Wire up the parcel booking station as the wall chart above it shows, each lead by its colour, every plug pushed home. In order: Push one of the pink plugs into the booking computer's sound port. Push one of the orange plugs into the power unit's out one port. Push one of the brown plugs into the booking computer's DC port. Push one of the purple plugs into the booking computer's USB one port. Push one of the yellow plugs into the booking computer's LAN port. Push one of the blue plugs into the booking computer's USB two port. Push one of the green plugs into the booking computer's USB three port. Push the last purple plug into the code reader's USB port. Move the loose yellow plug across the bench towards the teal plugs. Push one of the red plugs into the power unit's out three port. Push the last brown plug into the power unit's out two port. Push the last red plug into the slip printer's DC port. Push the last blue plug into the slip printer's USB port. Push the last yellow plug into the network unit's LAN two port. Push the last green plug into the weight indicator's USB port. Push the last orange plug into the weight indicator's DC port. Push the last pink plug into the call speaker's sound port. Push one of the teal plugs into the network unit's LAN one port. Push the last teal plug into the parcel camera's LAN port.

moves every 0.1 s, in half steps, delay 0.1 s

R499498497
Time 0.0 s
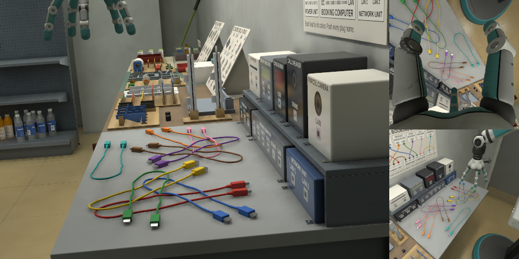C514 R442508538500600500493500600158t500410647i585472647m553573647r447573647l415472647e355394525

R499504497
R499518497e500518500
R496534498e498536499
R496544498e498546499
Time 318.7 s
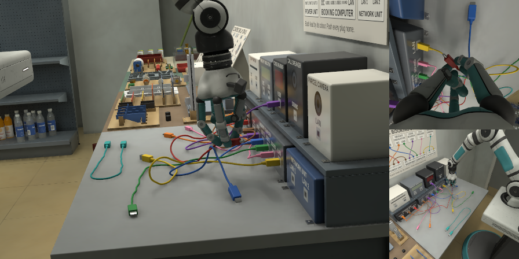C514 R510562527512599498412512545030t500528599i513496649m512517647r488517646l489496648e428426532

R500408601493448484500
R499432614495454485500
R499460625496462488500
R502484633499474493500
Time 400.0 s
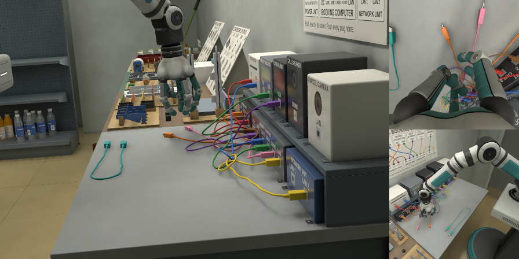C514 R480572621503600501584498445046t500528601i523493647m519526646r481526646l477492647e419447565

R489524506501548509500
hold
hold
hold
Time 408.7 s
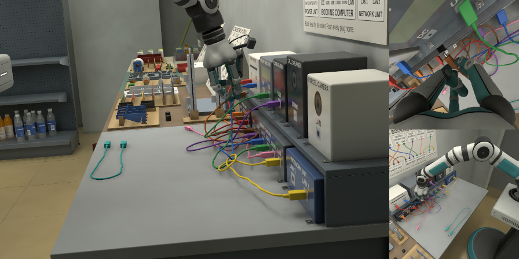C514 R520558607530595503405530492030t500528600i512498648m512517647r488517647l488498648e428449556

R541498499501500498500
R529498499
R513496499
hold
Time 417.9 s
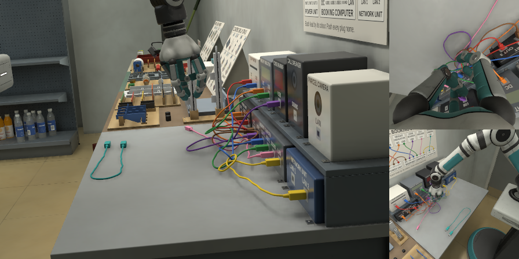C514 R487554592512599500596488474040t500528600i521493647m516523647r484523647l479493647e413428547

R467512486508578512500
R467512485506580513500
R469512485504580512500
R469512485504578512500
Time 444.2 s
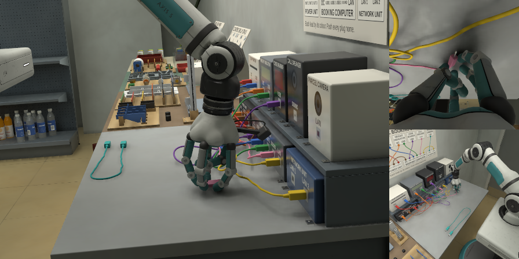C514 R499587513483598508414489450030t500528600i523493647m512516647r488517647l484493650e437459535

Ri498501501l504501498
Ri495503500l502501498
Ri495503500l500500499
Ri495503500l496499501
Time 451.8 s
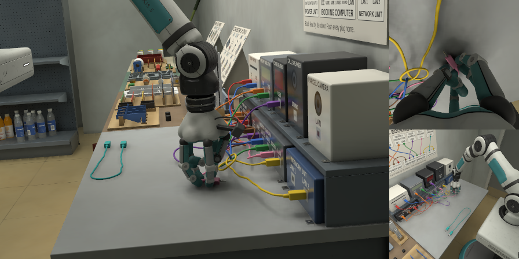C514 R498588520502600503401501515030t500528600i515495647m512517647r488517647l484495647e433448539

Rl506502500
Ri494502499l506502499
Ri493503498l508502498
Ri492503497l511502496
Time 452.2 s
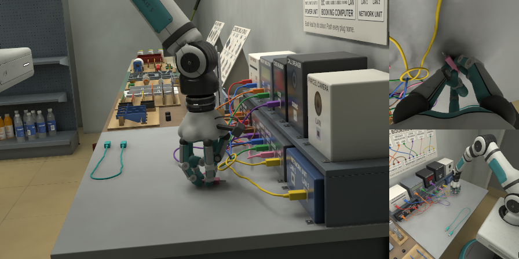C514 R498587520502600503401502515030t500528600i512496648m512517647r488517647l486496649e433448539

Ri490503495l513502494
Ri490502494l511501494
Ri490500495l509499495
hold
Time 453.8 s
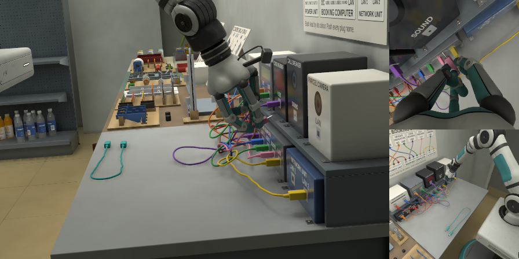C514 R526559523544590504411544492030t500528600i511496648m512517647r488517647l487496649e425435543

hold
hold
hold
hold
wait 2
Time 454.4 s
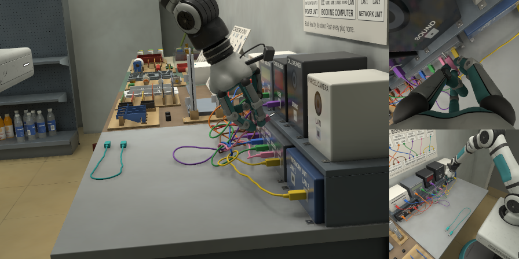C514 R526558523544590504411544492030t500528600i511496648m512517647r488517647l487496649e425435543

hold
R520502504493504506500
R542504508487510510500
R546504510488508508500
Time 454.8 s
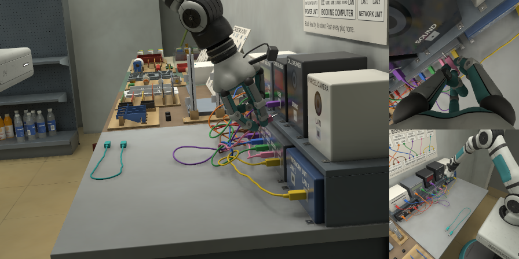C514 R530559524541591499409540493030t500528600i511497648m512517647r488517647l487496649e428438545

R535500504
R520496499498502499500
hold
hold
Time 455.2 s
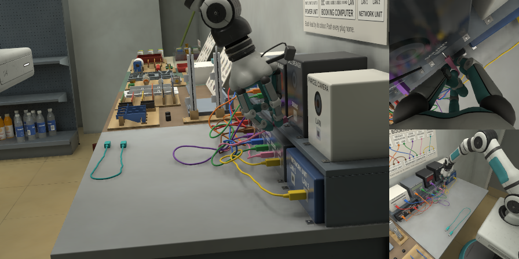C514 R536559524539592495408539494030t500528600i511497648m512517647r488517647l487496649e430441546

hold
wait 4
R500498500
R502498501
R506498502
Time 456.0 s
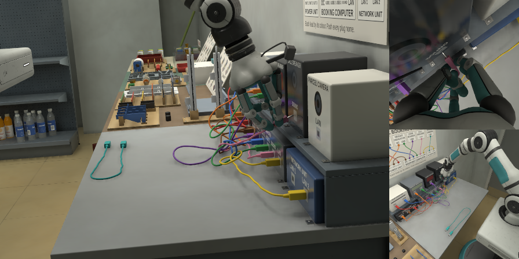C514 R536559524539592495408539494030t500528600i511497648m512517647r488517647l487496649e431442546

R506498500
hold
R500498500
hold
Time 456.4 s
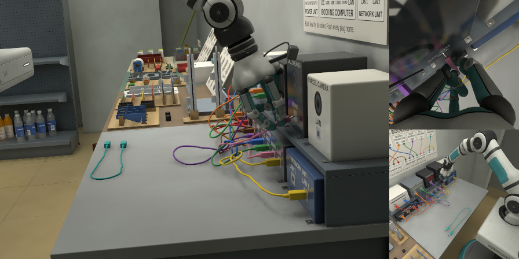C514 R537559524539592495408539494030t500528600i511497648m512517647r488517647l487496649e431442546

hold
hold
hold
hold
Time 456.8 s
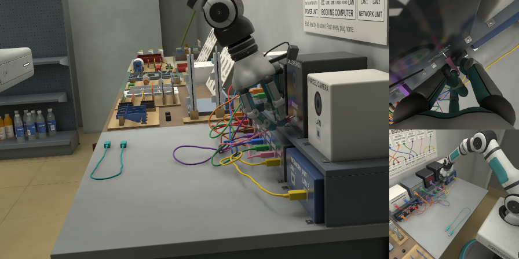C514 R537559525539592495408539494030t500528600i511497648m512517647r488517647l487496649e431442546

R498498499
hold
hold
hold
hold
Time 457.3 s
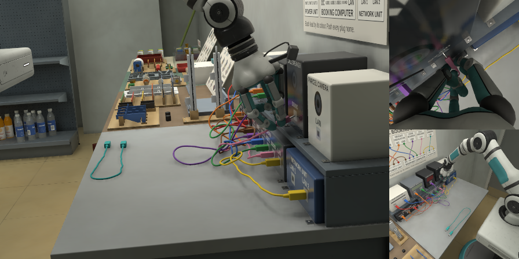C514 R537559525539592495408539494030t500528600i511497648m512517647r488517647l487496649e431442546

hold
hold
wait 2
R498496499
R501494498503498499500
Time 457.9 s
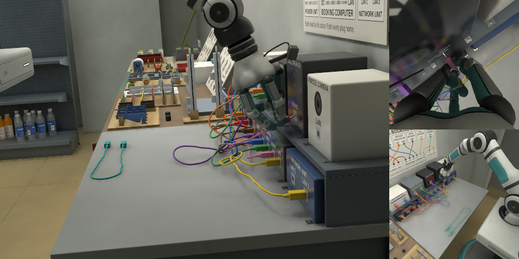C514 R537559525539592495408539494030t500528600i511497648m512517647r488517647l487496649e431442546

R501490498505496498500
R501488498506494496500
R500484496509492495500
R500482496509492495500
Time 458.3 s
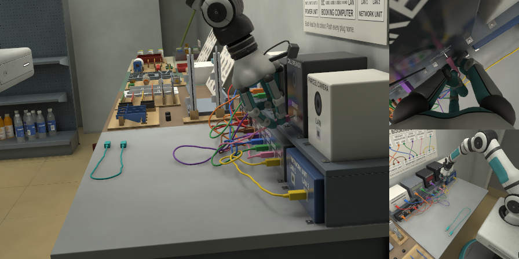C514 R537558524541591501409541492030t500528600i511499648m512517647r488517647l487497649e430442545

hold
R500492500
R500496500501500498500
hold
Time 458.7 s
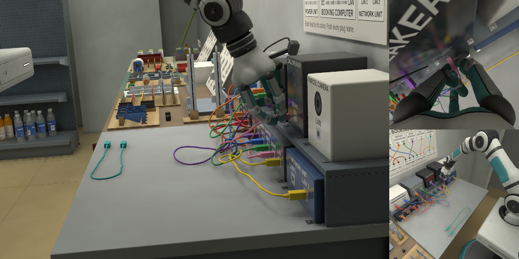C514 R537556524542590504410543491030t500528600i511499648m512517647r488517647l487497649e430441544

hold
hold
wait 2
Ri499497499m497495500r504495500l506500497
Ri500495499l507500496
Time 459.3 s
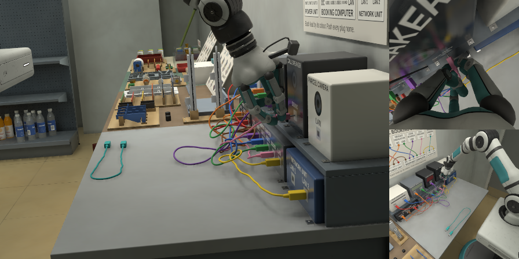C514 R537556524543590504410543491030t500528600i511499648m512517647r488517647l487497649e430441544

Ri500493499m497495500l508499496
Ri496493498m496495499r504495500l509499495
Ri492495497m495495499l510499495
Ri489499496m494494498r504495499l511500494
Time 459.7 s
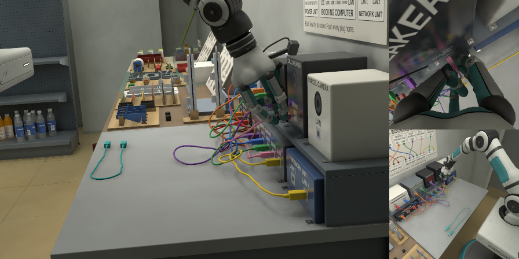C514 R537556524543590504410543491024t500528600i513493648m510512648r491513649l489496648e430441544

hold
hold
Ri496507498m497499498r502498498l503503498
Ri494510496m498501499r502499498l505505497
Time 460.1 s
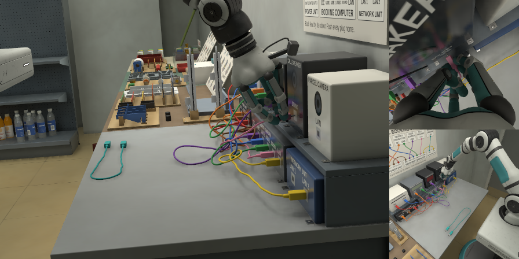C514 R537556524543590504410543491023t500528600i512494648m509512649r490512649l488495648e430441544

Ri491512493m497502498l507506495
Ri490510493m496500498r505497497l510506494
R498496499i489506493m495496496r507494495l512504493
R503494499501500498500i488501493m494491494r508493495l512502493
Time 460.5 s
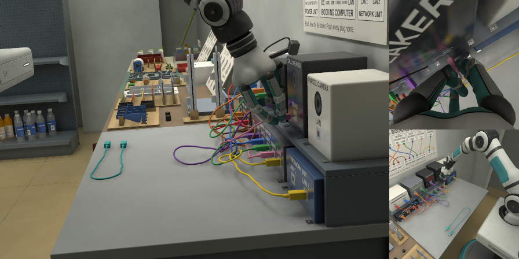C514 R538556524543590504410543491026t500528600i512501647m509515648r490515649l488499647e430441544

R507494499500500496500
R513494501501502492500i498495499m498494498l503498499
R516492502500502489500i497493500m498492498l506497499
R519492501502500486500i495492499m498492498l508496497
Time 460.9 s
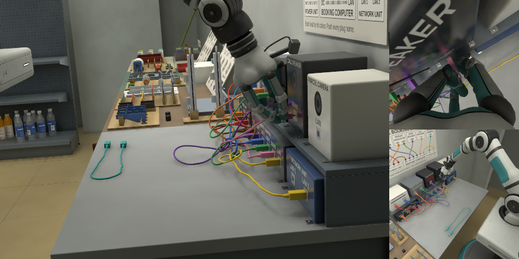C514 R539556524546589504412546492026t500528600i512498647m510514649r491515649l488498648e430441544

R522490500501500481500i493492499l511496496
R520492499500500485500i490494496m495490496l512496494
R512494498i487499494
hold
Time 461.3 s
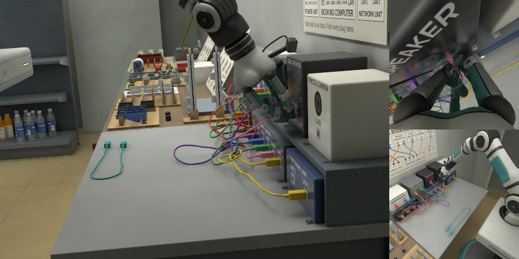C514 R541555525552585505415553492027t500528600i512493649m513510649r492518649l490496648e429441543

hold
Ri506498500m503505500r497505500l494498500
hold
Ri506498500m503505500r496504500
Ri508497502m504506501r495502499l493498501
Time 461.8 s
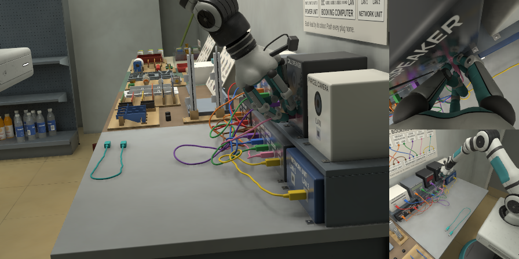C514 R542555525553585505416553492034t500528600i514494647m515513649r488524650l486494647e430441544

Ri510494504m503504501r496501499
Ri511492505m502502501r499499500l493497502
Ri509490504r502498500l493496503
Ri507489504r503498501l495496503
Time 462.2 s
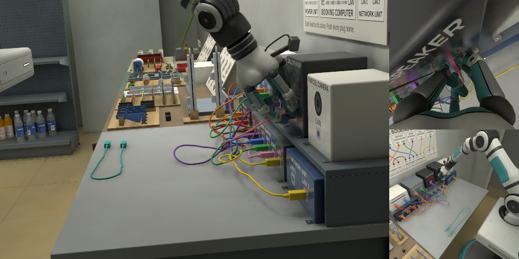C514 R542555525553584505416554492039t500528600i518494648m518518650r485525649l480493648e429441543

Ri506488503l499497502
Ri504488503l502497502
Rl505498500
hold
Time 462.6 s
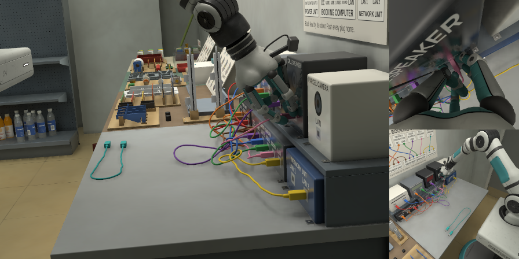C514 R542555525553584505416553493037t500528600i518492649m518518650r487523650l480493650e429441543

R503494499
R492472499
R473450502500498500500i500499500l496501500
R443442518495486502500i499500499l497502499
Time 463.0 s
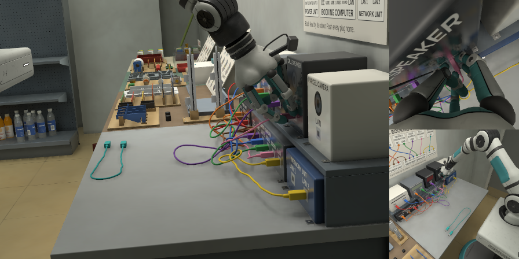C514 R541551524553584505416554492037t500528600i519489650m518518650r487523650l484491649e426437544

R415454539491472507500i499505498m499501499r500500499
R418476547493470508500i502503499m500504499r497501499l498500499
R454494529496484505500i503502499m501506500r496502499l498500499
Ri503501499m501505499
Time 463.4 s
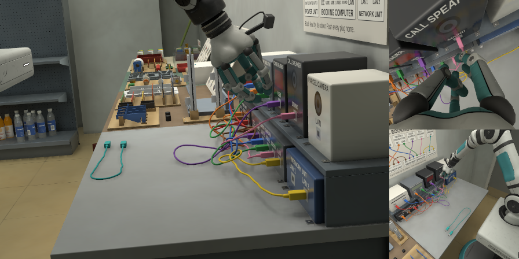C514 R526544532549587509417550476038t500528600i519492648m517520649r486523649l480493648e417427547

Rr498500498l499500499
Ri501500499m499501498
hold
R486498507499496502500m499500499
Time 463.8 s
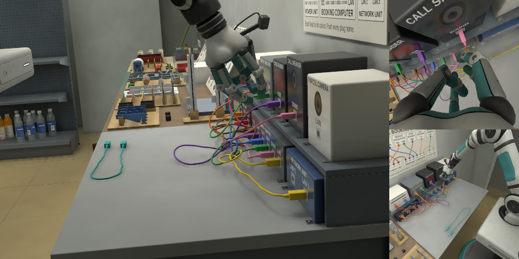C514 R526544532549587509417549476041t500528600i521493647m517523648r484523647l479493647e417427547

R458504528496484505500
R428510551491472507500
R406518568487462510500
R394524576487456512500
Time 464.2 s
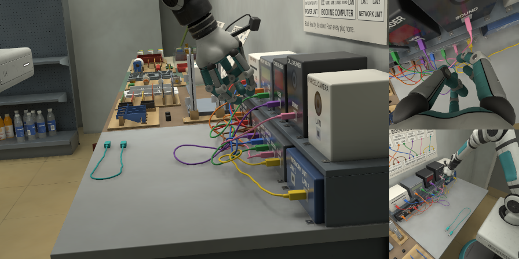C514 R515546540544589511419545462041t500528600i521493647m517523647r483523647l479493647e412421551

R392530581487456512500
R392534579488456513500
R392536579488456514500
R393536578486454514500
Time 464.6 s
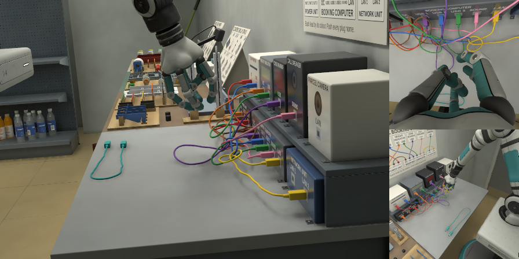C514 R492553557532594515433533433041t500528600i521493647m517523647r483523647l479493647e405416557

R392536579487454512500
R392538579488456513500
R392536579486456514500
R392536579486456514500
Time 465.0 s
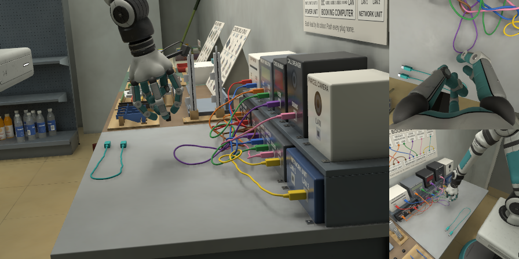C514 R469561573519597513457520412041t500528600i521493647m517523647r483523647l479493647e401414565

R393536578488456513500
R393536578488456513500
R395534578487456512500
R401532574488460513500
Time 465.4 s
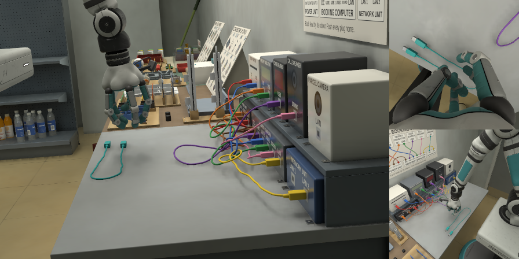C514 R446569590507600506487507401041t500528600i521493647m517523647r483523647l479493647e400414576

R418526559492468510500
R440520541494476509500
R469508518
R491502505499496502500
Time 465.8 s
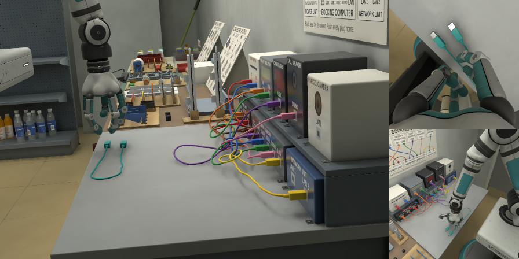C514 R430575601500600500509500400041t500528600i521493647m517523647r483523647l479493647e400416585

hold
hold
R499498497
hold
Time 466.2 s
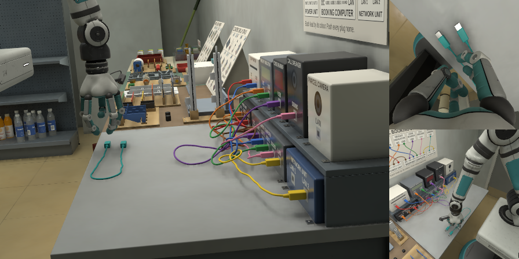C514 R430575602500600500509500400041t500528600i521493647m517523647r483523647l479493647e400416585

Ri502500500m496495500r504495500l498499500
hold
Rm496494500r504494500
Rl499500500
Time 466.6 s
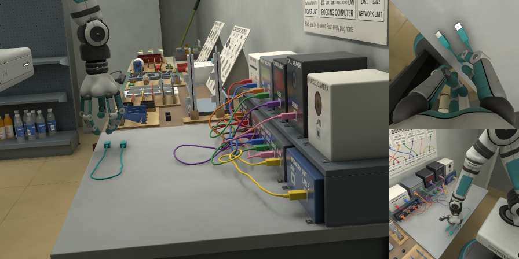C514 R430575602500600500509500400034t500528600i523493647m514519647r486520647l478492647e400416585

hold
hold
hold
hold
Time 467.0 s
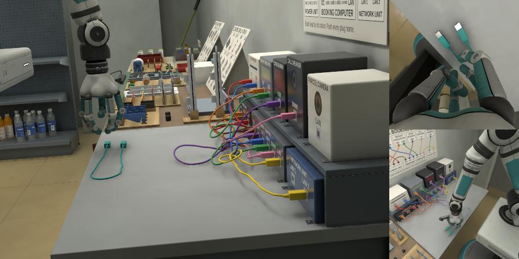C514 R430575602500600500509500400030t500528600i523493647m512516647r488517647l477492647e400416585

hold
hold
R497522524503504499500
R495544550503508499500
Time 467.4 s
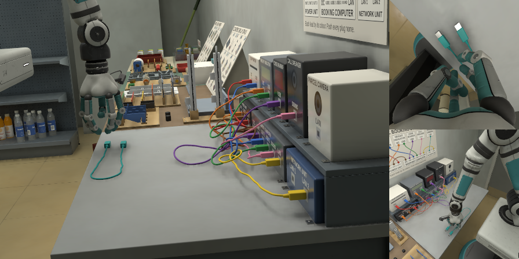C514 R429576604500600501508501400030t500528600i523493647m512516647r488517647l477492647e401417587

R496552542
R499544519
R499532502
R499520497
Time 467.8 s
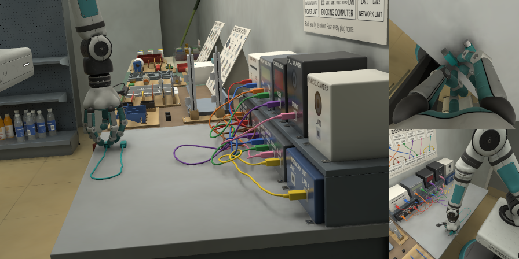C514 R429586610500600501506501400030t500528600i523493647m512516647r488517647l477492647e408425595

R497510497
hold
hold
Ri501499500
Ri501500500
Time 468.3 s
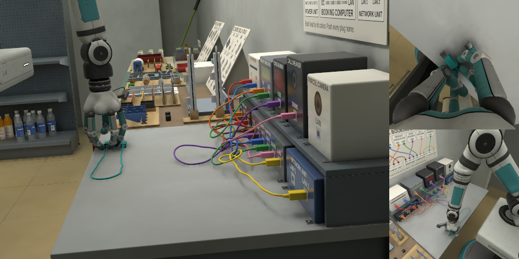C514 R429588609500600501506501400030t500528600i523493647m512516647r488517647l477492647e409426595

Rr500499499
hold
hold
Ri494502500l506502500
Rr500501500
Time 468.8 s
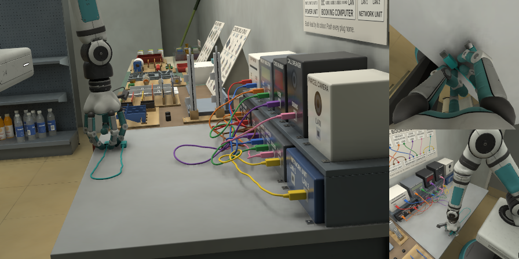C514 R429588609500600501506501400029t500528600i523493646m512516647r488516646l477493647e409426595

Ri494502500
Ri494502500r500501501l506502500
Ri494502500m500501499l506502500
Ri495502500
